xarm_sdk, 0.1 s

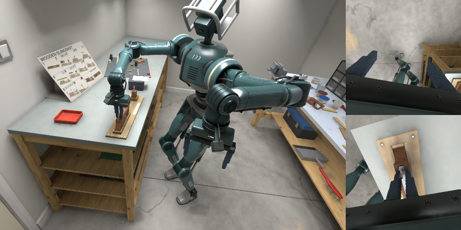R 507 11 93, 0 1 -100, 86 -50 -1, 11. L 353 535 268, -1 0 -100, 71 -71 -1, 110. Base. Camera 643 815 690, -40 -71 -58, -90 43 10
right.set_servo_cartesian([507.5, 11.1, 92.5, -179.6, -0.2, 59.8])
right.set_gripper_position(82)
left.set_servo_cartesian([352.6, 535.3, 267.8, -179.5, 0.2, 45.0])
left.set_gripper_position(850)
base.move(0.0, 0.0, 0.0)

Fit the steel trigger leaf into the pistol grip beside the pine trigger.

right.set_servo_cartesian([507.3, 11.1, 90.0, -179.6, -0.3, 59.8])
right.set_gripper_position(0)
left.set_servo_cartesian([352.6, 535.3, 267.7, -179.5, 0.2, 45.0])
base.move(-0.1, 0.2, 0.0)
